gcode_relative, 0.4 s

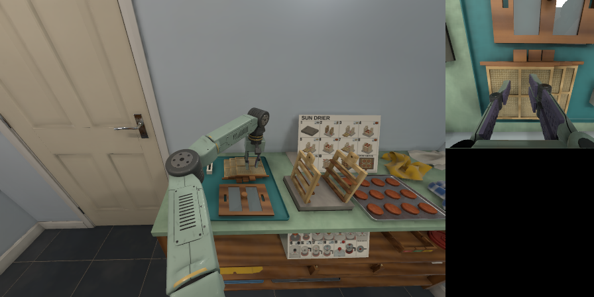R 820 -159 70, 0 0 -100, 2 100 0, 35. Base. Camera 245 -2 542, 84 -2 -55, -2 -100 0

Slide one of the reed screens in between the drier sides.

G91 G1 X-0.1 Y-0.6 Z-26.4 A0.0 B0.0 C0.0 S15.5
